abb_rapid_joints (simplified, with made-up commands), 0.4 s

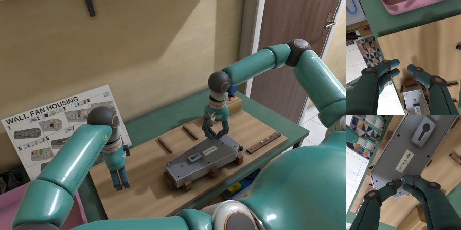R joints 134 54 -88 112 109 -80 49, 432 -45 137, 2 2 -100, 82 57 2, 1, tips 0 -11 146, 12 9 147, -12 6 146. L joints 147 102 -107 119 -69 90 26, 415 337 174, 0 0 -100, 95 -30 0, 16, tips 0 17 146, 12 -16 147, -12 -15 146. Torso joints 380. Base. Camera -51 397 736, 70 -38 -60, -53 -85 -7
T_ROB_R: MoveAbsJ [134.2,54.4,-88.4,112.1,109.2,-79.8,49.0], v10, fine, tool0;
T_ROB_R: g_MoveTo 1.4;
T_ROB_R: Set_thumb [0.0,-10.9,145.6];
T_ROB_R: Set_index [11.5,9.1,146.9];
T_ROB_R: Set_middle [-11.5,6.1,146.1];
T_ROB_L: MoveAbsJ [147.1,101.7,-107.2,119.2,-69.3,90.3,26.5], v10, fine, tool0;
T_ROB_L: g_MoveTo 15.8;
T_ROB_L: Set_thumb [0.0,17.1,145.5];
T_ROB_L: Set_index [11.5,-16.1,147.0];
T_ROB_L: Set_middle [-11.5,-15.3,146.1];
Set_torso [379.8];
Set_base [0.0,0.0,0.0];

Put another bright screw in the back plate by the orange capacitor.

T_ROB_R: MoveAbsJ [133.7,41.4,-88.5,98.4,108.3,-79.6,48.3], v200, fine, tool0;
T_ROB_R: g_MoveTo 0.0;
T_ROB_R: Set_thumb [0.0,-9.4,145.2];
T_ROB_R: Set_index [11.5,7.5,146.4];
T_ROB_R: Set_middle [-11.5,6.0,146.1];
T_ROB_L: MoveAbsJ [146.9,101.7,-107.3,119.3,-69.4,90.0,26.5], v10, fine, tool0;
T_ROB_L: g_MoveTo 16.6;
T_ROB_L: Set_thumb [0.0,17.4,145.8];
T_ROB_L: Set_middle [-11.5,-16.2,146.2];
Set_torso [381.2];
Set_base [-0.2,-0.1,0.0];
